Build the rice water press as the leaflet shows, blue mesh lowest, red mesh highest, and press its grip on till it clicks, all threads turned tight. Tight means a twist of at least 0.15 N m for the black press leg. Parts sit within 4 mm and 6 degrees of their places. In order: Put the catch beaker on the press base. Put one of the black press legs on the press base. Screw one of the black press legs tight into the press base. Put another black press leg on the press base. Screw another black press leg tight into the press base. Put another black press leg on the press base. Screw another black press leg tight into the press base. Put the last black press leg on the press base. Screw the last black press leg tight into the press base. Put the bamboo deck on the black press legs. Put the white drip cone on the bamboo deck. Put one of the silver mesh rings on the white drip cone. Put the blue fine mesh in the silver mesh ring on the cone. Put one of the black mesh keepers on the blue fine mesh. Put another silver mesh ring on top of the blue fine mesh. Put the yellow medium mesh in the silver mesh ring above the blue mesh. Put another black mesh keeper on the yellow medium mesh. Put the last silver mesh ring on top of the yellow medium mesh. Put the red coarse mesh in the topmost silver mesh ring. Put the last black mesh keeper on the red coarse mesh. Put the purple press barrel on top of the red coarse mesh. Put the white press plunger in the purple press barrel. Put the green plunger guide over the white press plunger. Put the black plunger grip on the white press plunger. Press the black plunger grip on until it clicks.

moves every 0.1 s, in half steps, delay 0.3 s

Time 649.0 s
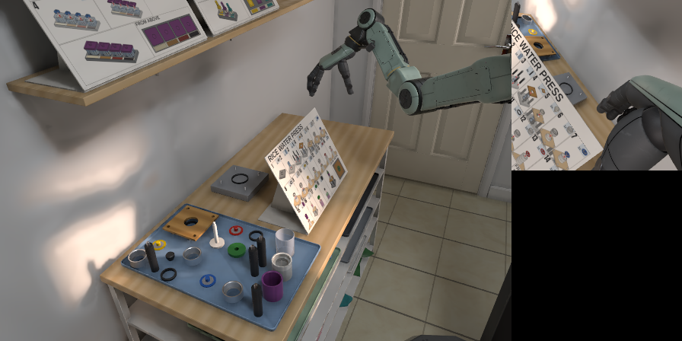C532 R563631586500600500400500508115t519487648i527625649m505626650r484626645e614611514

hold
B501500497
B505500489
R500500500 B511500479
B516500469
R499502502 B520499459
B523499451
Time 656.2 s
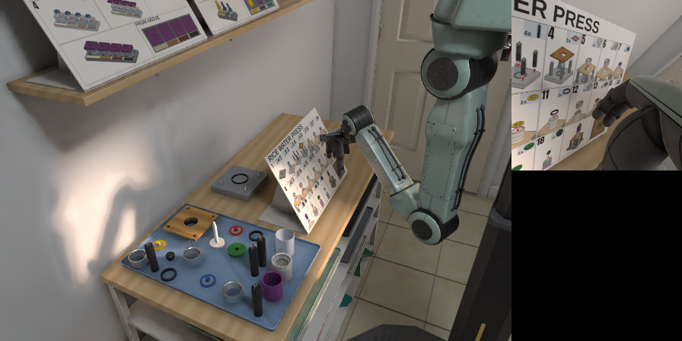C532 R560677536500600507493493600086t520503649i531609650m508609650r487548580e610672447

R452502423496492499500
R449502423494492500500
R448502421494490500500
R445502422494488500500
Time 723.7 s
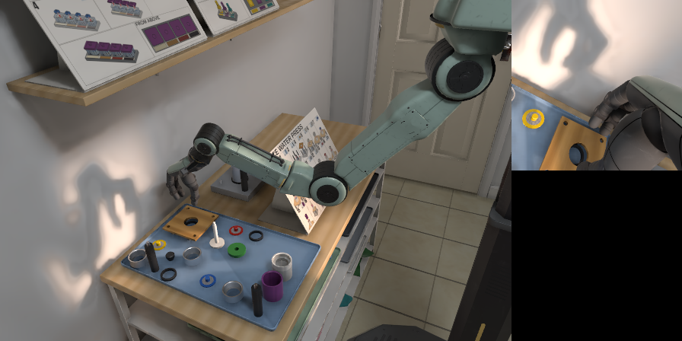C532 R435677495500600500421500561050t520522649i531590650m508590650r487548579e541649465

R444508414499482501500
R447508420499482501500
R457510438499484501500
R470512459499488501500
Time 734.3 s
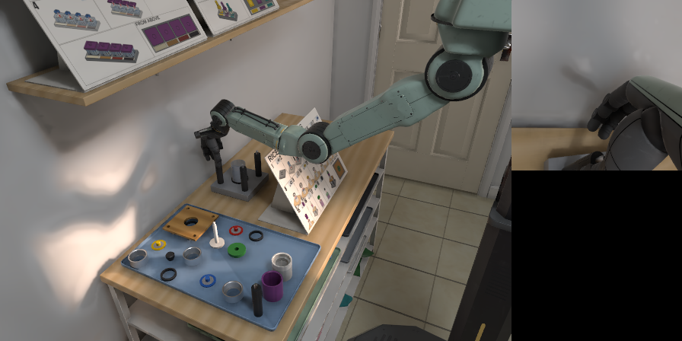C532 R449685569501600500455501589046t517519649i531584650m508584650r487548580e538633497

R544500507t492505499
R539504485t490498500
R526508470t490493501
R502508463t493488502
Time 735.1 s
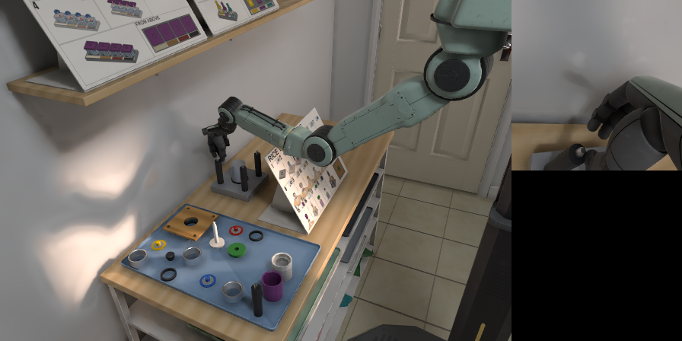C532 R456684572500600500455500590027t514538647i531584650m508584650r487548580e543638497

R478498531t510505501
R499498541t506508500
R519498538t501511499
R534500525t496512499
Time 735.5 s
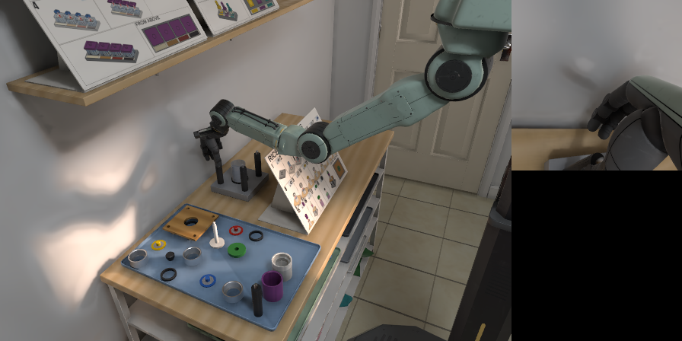C532 R449685569501600500455501589046t516518649i531584650m508584650r487548580e538633497

R544500509t492509499
R544502492t486502500
R535504476t484495501
R511508463t486487502
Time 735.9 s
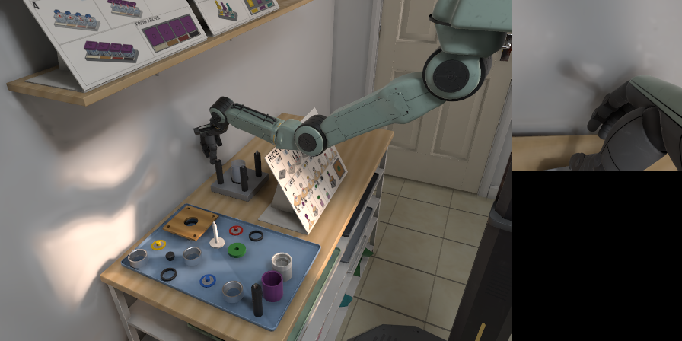C532 R450685574500600500455500590035t533530648i531584650m508584650r487548580e538631500

R484506462t492483502
R466504472t498486501
R457502489t504490501
R465500513t509497501
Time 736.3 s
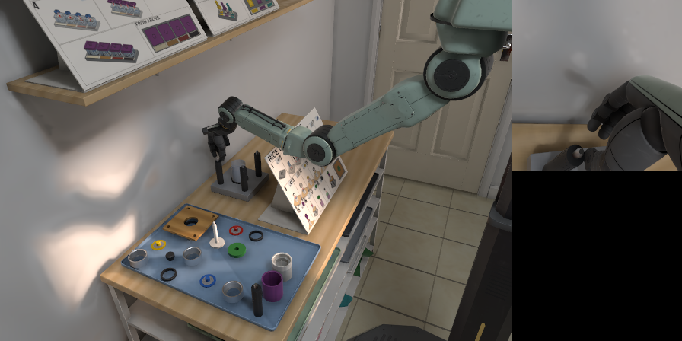C532 R456684572500600500456500590027t515538647i531584650m508584650r487548580e543638497

R478498531t510504501
R498498540t508510501
R517500539t504515500
R533500529t498518499
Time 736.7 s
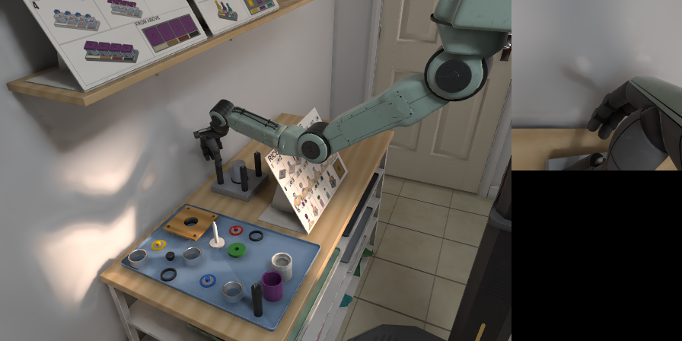C532 R449685569501600500455501589048t513516649i531584650m508584650r487548580e538633497

R545502514t493516498
R558502495t489509499
R561502478t484500500
R528514454t483490502
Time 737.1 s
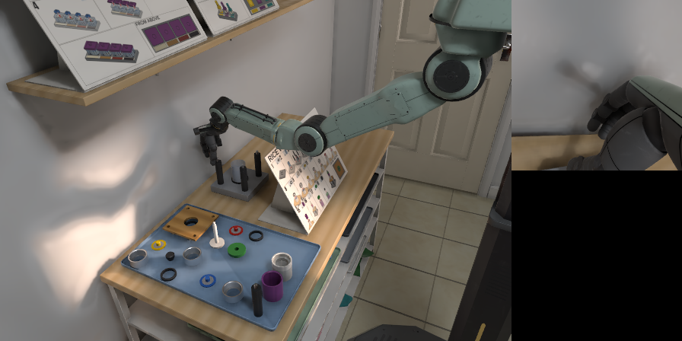C532 R450685574500600500455500590039t534526649i531584650m508584650r487548580e538631500

R484522442t483484503
R470512459t490489501
R483504483t497493500
R499500499t505497501
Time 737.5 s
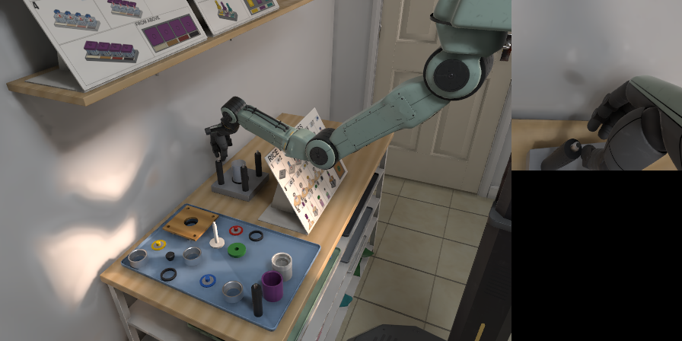C532 R459685570500600500456500590026t520538647i531584650m508584650r487548580e545641496

Rt507500501
Rt506501501
R500500500t503501500
R497498506
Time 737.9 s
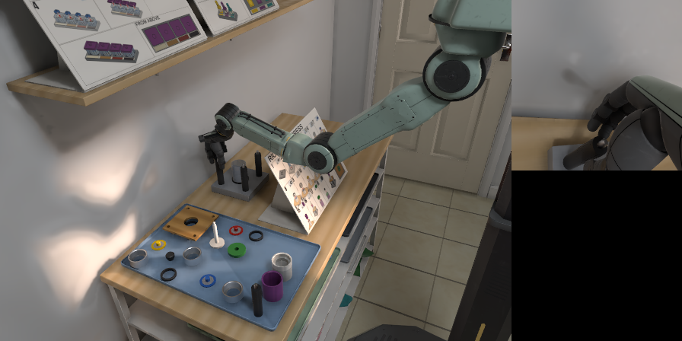C532 R454686565500600500455500589037t514527648i531584650m508584650r487548580e544641493

R496494516
R489492520
R480496517
R475496520
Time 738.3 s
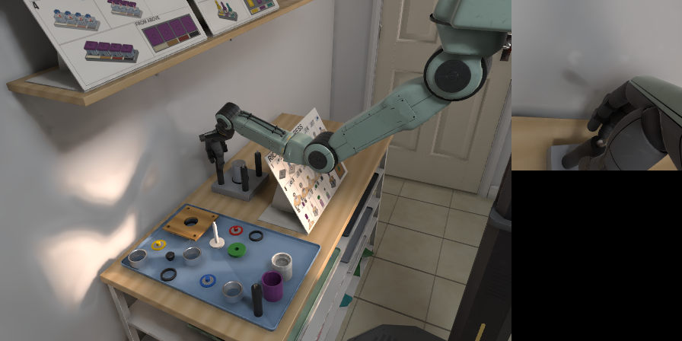C532 R454686565500600500455500589036t519529649i531584650m508584650r487548580e544641494

R475498529t501507499
R488498538t501511499
R509498542t498515498
R530500535t494515498
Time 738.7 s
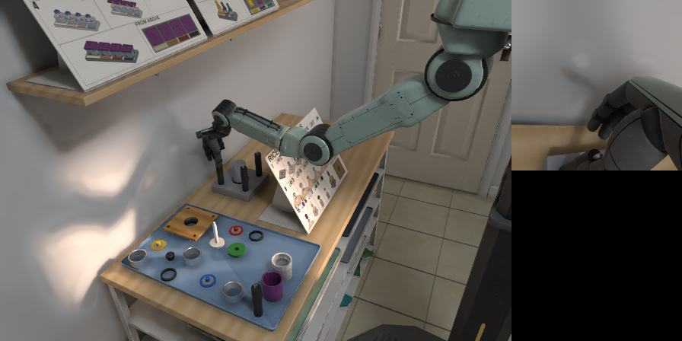C532 R451685568501600500455501589045t519520650i531584650m508584650r487548580e540635497

R543500519t489510498
R544500495t489502499
R529500476t497496500
R508502466t501494501
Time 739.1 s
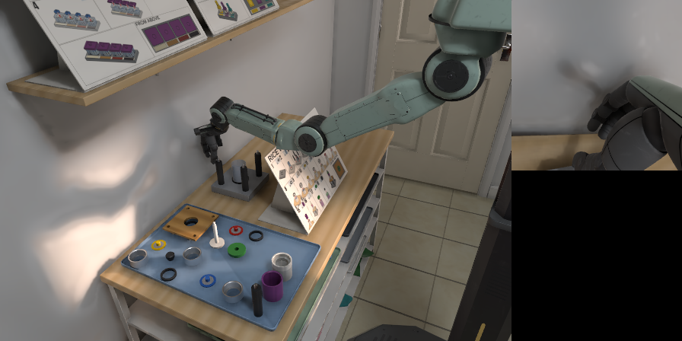C532 R450685575500600500456500590031t527534648i531584650m508584650r487548580e539631501

R488502463t502494501
R476500473t503496501
R463500486t505497501
R459498505t508500501
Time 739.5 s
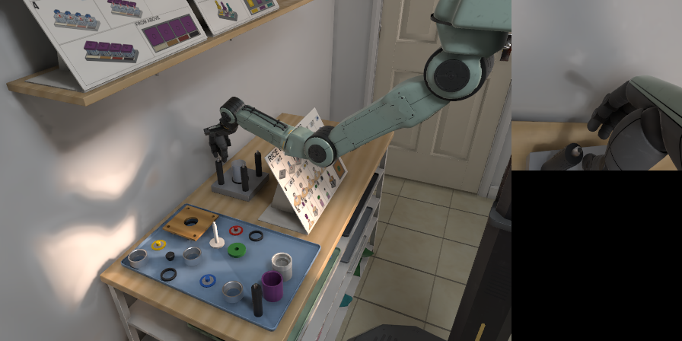C532 R457685572500600500455500589032t517533647i531584650m508584650r487548580e544639497

R465498522t510505500
R471498519t510512500
R479498499t506517499
R504502479t501513499
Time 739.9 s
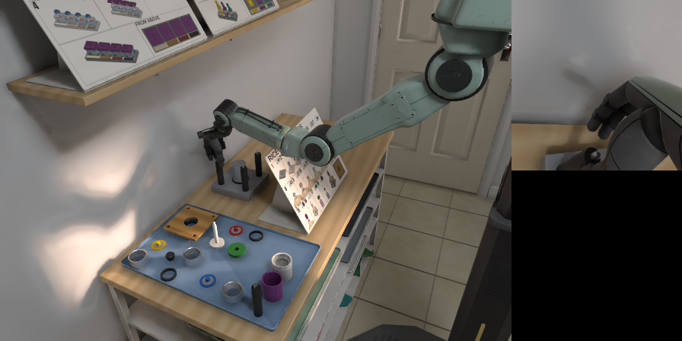C532 R452685569501600500455501589046t514518649i531584650m508584650r487548580e540635497

R538506473t497503499
R556508477t495498500
R539506488t495496500
hold
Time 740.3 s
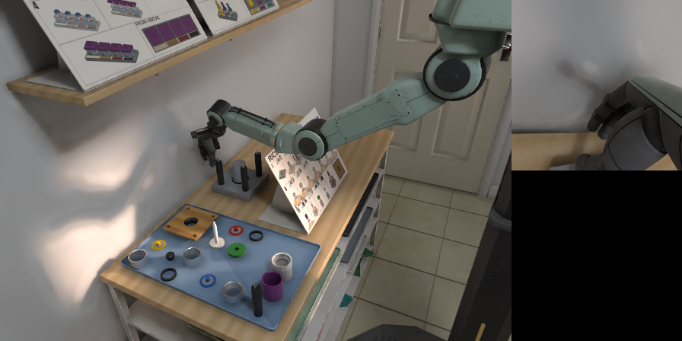C532 R448685568501600500455500589033t524531649i531584650m508584650r487548580e538633497

hold
hold
R497498497
R496498496
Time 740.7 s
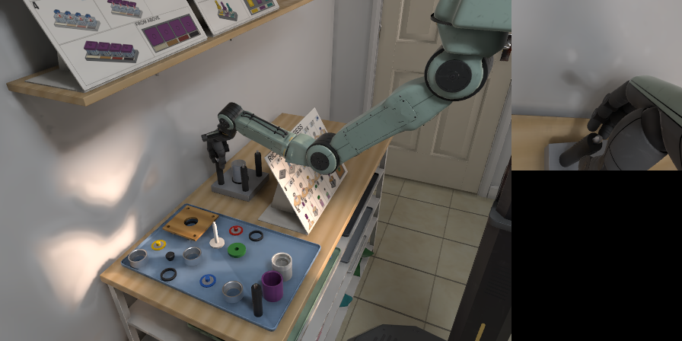C532 R456686565500600500455500589035t520529649i531584650m508584650r487548580e545642493

hold
hold
hold
hold
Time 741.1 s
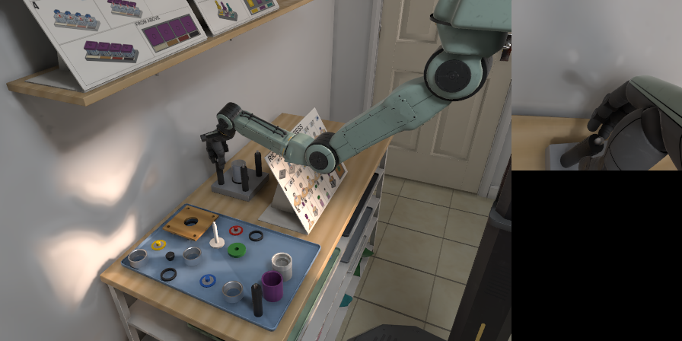C532 R455686565500600500455500589036t519529649i531584650m508584650r487548580e544641493

R500498500500474500500t500502500i500499500m500498500
R500498500500446500500t500505500i500495500m500495500
R501500501499438501500m500495500
R501502501499436501500t500504500i500495500m500495500
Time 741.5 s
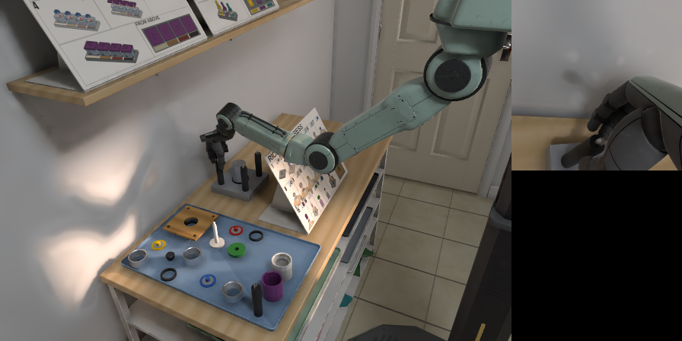C532 R455687565500600500455500589036t519529649i531584650m508584650r487548580e544641493

R501500501499436501500t500504500i500495500m500495500
R500500500499438501500t500504500i500495500m500495500
R500500500499446501500t500504500i500495500m500495500
R501500501499468501500t500499500i500495500m500499500
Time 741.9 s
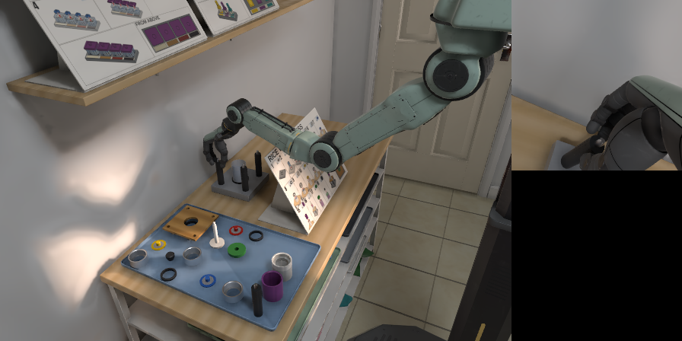C532 R455687565501600500421500562026t520534649i531579650m508578650r487548580e549642498

Ri500495500
Ri500495500
R500502500500508500500t500509498i499497499m500495498r500500499
R500502500500532500500t501519495i499494497m499491496r500500497
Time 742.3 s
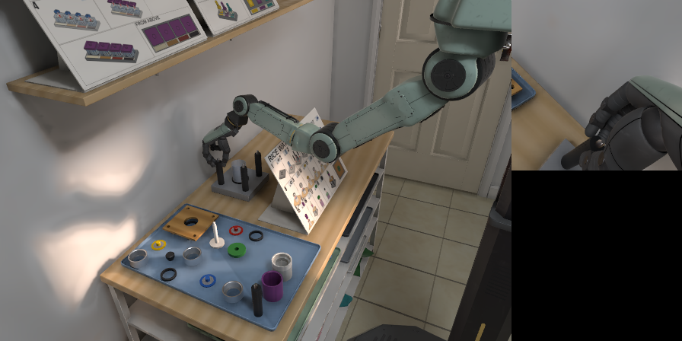C532 R455687565500600500404500529019t521535649i531573650m508574650r487548580e549639504

R500500500500554500500m499492497r500500496
R500500500500562500500t503520494i499493497m499491496
R500500500501564499500t504521494i498492497m500489496r500500496
R501500501501564499500t506522493i498491497m500488495
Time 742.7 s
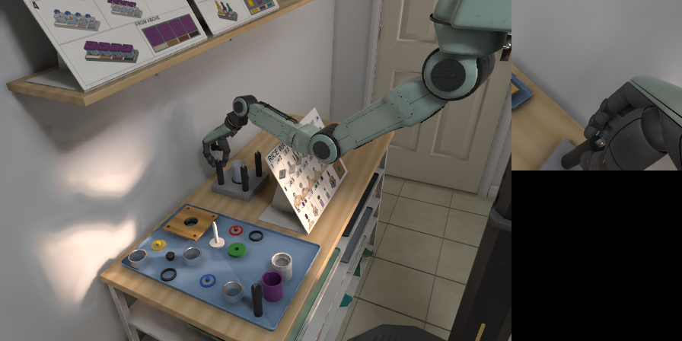C532 R455687565500600499408500538017t519536649i531570650m508573650r487548579e549640502

R501500501501564499500t508524492m499487494r500500497
R501500501501566499500t509526491i498490496m499485493r500501497
R501500501501568499500t510526491r500501497
R501498501501556499500t512526491m499484493r500501497
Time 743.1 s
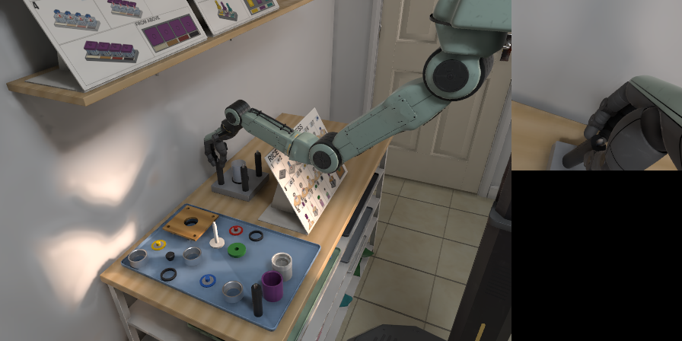C532 R455687565500600499436500577014t516538648i531569649m509574650r487548574e547643495

R501498501500530500500t513526491r500501497
R504498501500510500500
Rt517526491i497492497m498483493r500501498
hold
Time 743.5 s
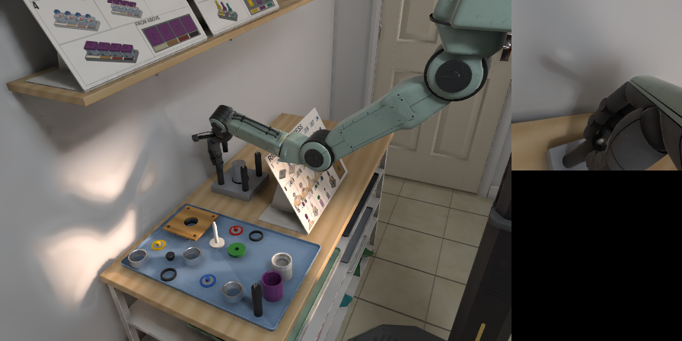C532 R455687565500600500477500597013t512539647i532567648m509575650r487549570e540638492

Rt511516496i498495498m499489496
R504496501t501503499i500499499m501498499r500500501
Rt495499500i501500500m501500500
Ri500501500m501500500
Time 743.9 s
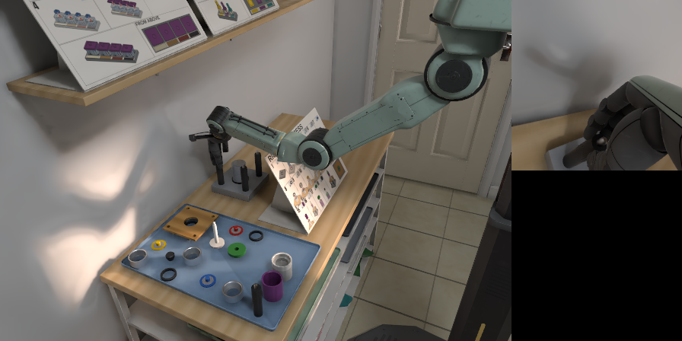C532 R455687565500600500481500598013t513539647i531567649m507575650r487551568e539637492

R504496501t496499500m501500500
R504494501t498500499i499501499m501501499
R503492503t499497499i500503499m500504499
R501488501t503492500i500510500m500507499r500498504
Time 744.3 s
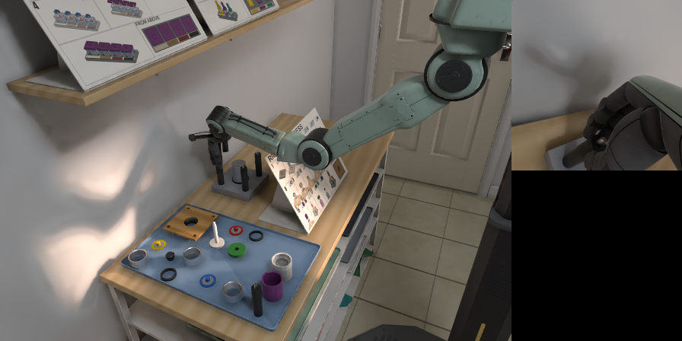C532 R455687565500600500481500598017t514537648i532569649m508577651r487551568e539637492

R500478500t505491501i500514501m500507500r500498507
R497462497t506494501i498511501m500503500r500498508
R497454497t504498501i499504501r500500506
R499456499r500500504
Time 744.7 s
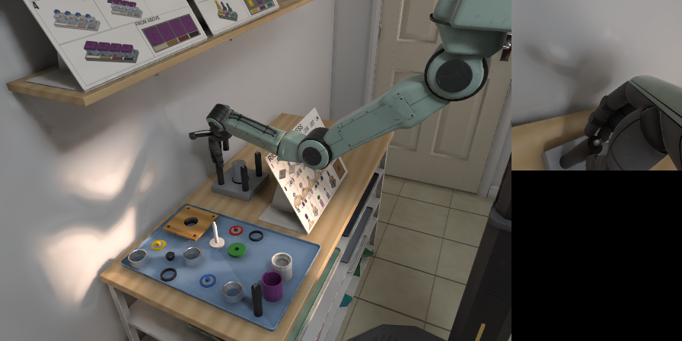C532 R455685565500600500482500598024t513534647i532574648m509581650r487550569e539637493

R500468500t501501500i500499500
R500484500
R501498501r500500501
hold
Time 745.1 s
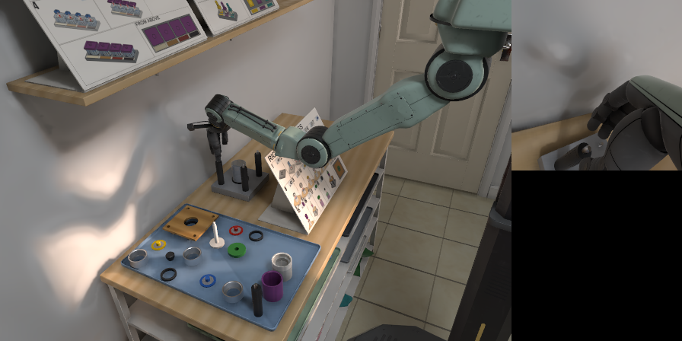C532 R455676565500600500481500598037t518528649i531584650m509584650r487549578e538636493

hold
R507492473500496500500t501497500i500503500m500503500
R513484446500492500500t501493500i500507500m500507500
R519486421501486499500
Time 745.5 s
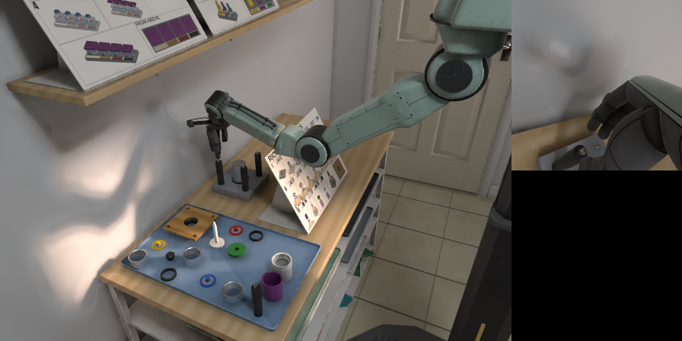C532 R455674565500600500481500598036t519529649i531584650m509584650r487548579e538635493

R523492402501482499500
R525498396500482500500t500498500
R526500396500482500500
R524504395500480500500
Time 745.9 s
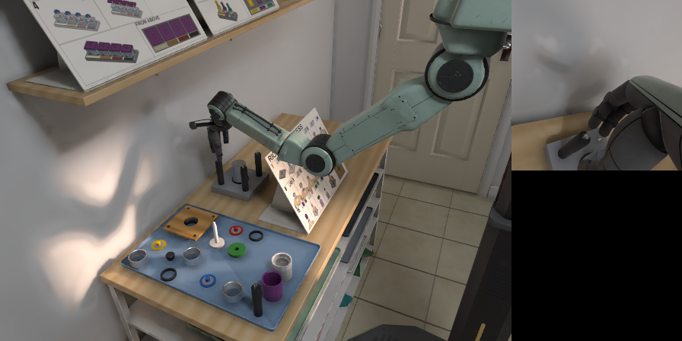C532 R458672555500600501475499597047t520523649i531589650m509589650r487548580e542642487

R524506395499478499500
R525506396499478499500
R525508396499478499500
R525510396499478499500
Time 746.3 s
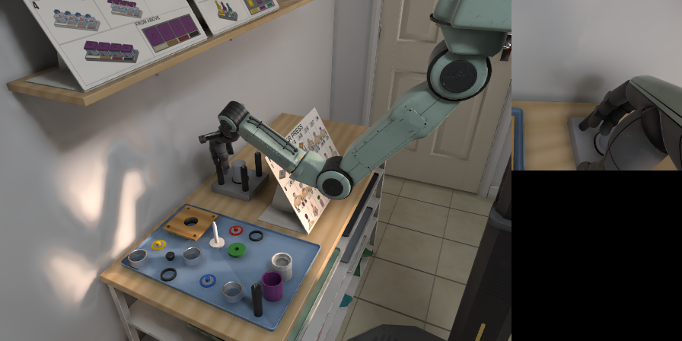C532 R463672532499600502462498592050t520522649i531591650m509591650r487548580e551654475

R524508395499478499500
R524508395499478499500
R524510395499478499500
R525510396499478499500
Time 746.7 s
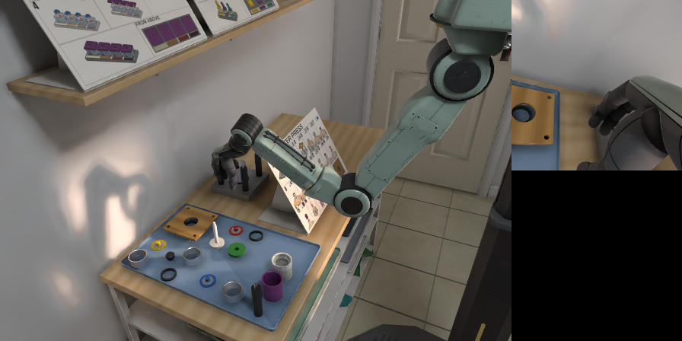C532 R469673509499600502447498585050t520522649i531591650m509591650r487548580e561661465

R525508396499478499500
R524508395497478500500
R523508396497480500500
R523508396499480499500
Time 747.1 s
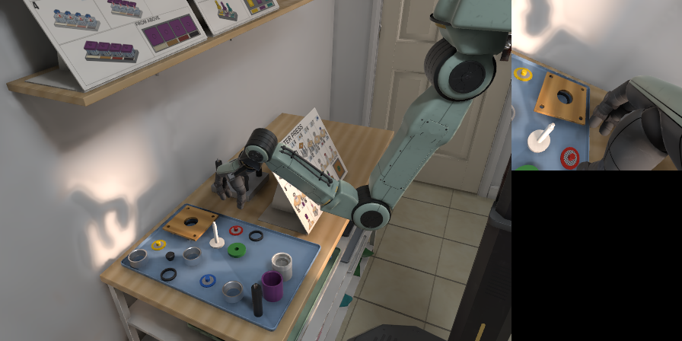C532 R475675486499600502434498575050t520522649i531591650m509591650r487548580e570666457

R524508395499480499500
R525508396497480497500
R524506398497480497500
R523506396499480499500
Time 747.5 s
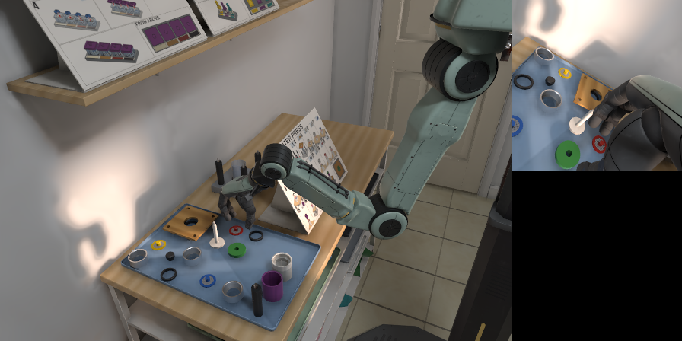C532 R480677464498600502423498564050t520522649i531591650m509591650r487548580e578669451

R523506396499482499500
R521508398496484499500
R521510404496484499500
R517512425499488499500
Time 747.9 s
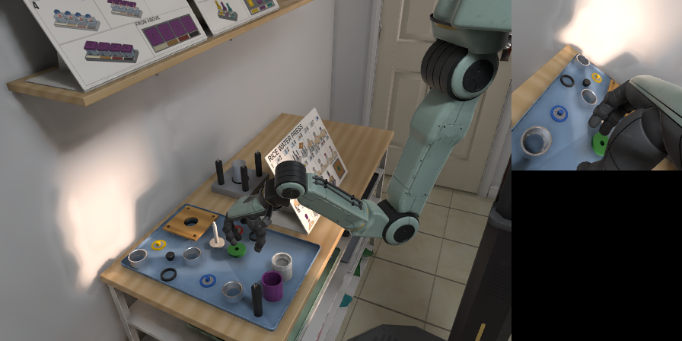C532 R486678441499600502414498551050t520522649i531591650m509591650r487548580e583670447

R513512449499492499500
R505508474
R501504493499498499500
hold
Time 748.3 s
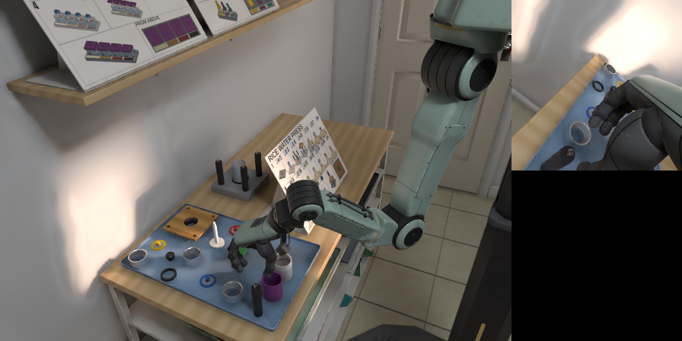C532 R490680421500600501409499542050t520522649i531591650m509591650r487548580e585670443

hold
R499510499t500504500i500497500m500497500
R497524497t500505500i500496500m500495500
R499540499t500505500i500496500
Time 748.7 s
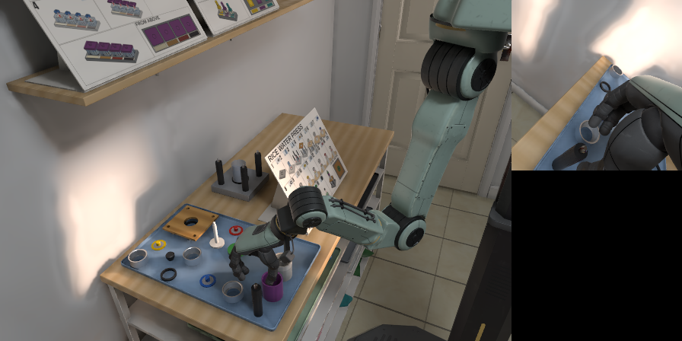C532 R491681417500600500408500540050t520522649i531591650m509591650r487548580e585670443

R500548500t500504500i500496500m500495500
R500540500t500504500i500496500m500495500
R500526500i500496500m500495500
R501512501t500504500i500496500m500495500
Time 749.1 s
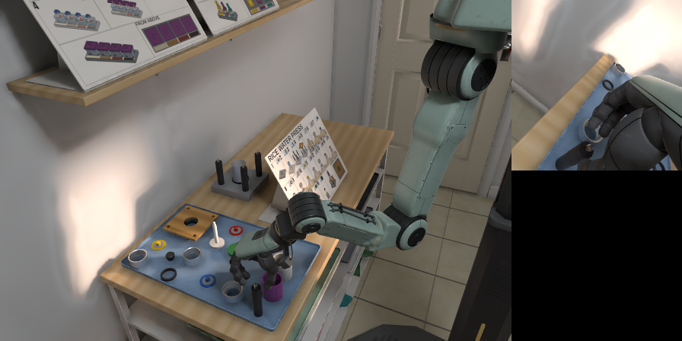C532 R491687417501600500408500540041t520526649i531587650m509586650r487548580e587670444

Rt500504500i500496500m500495500
R500500500t500504500i500496500m500495500
Rt500504500i500496500m500495500
Rt499504500i500496500m500495500
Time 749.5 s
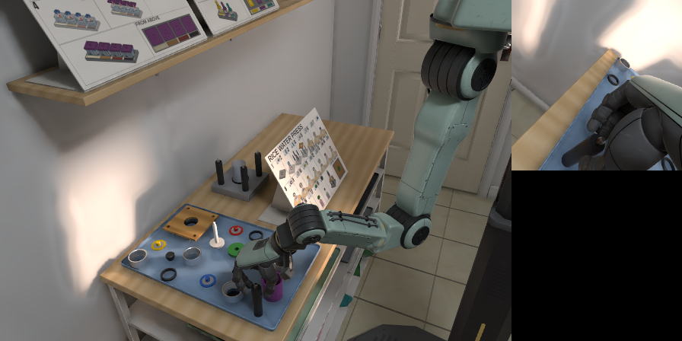C532 R491693417500600500408500540032t520530649i531582650m509580650r487548580e590671445

Rt499504500i500496500m500495500
Rt500499500i500496500m499500500
Ri500496500
Ri500496500m500500499
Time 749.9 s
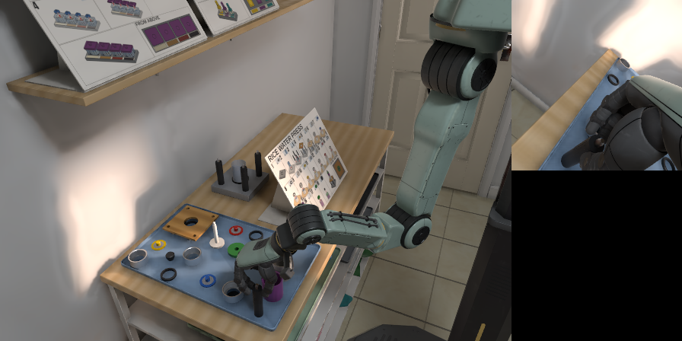C532 R491693417500600500408500540022t520535649i531577650m509575650r487548580e590671445

Ri500496500
Ri500495500
Rt500503500i499500500
Rt500508498i499499499m500498499r500500498
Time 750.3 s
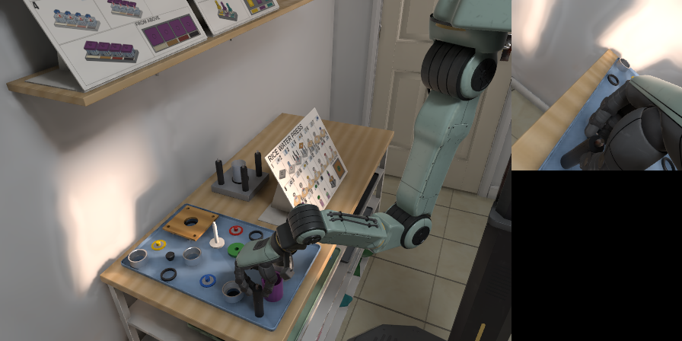C532 R491693417500600500408500540021t520534649i531572650m508574650r487548580e590671445

R500498500t500507498i499500499r500500496
R500494500i500498499
R500488500t501505499i500497499m499497499r500500496
R500482500t501506499i499496499r500500497
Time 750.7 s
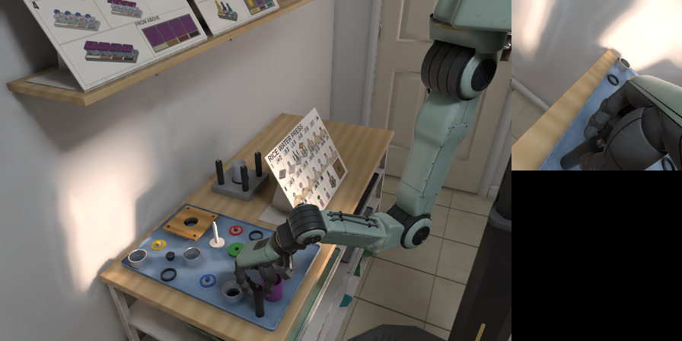C532 R491693417500600500408500540019t519534649i531571650m508574649r487548579e590671445

R500480500r500500497
R500488500m500497499r500501497
Rt500507499m500496499r500501497
Rt500509498i500495498r500501497
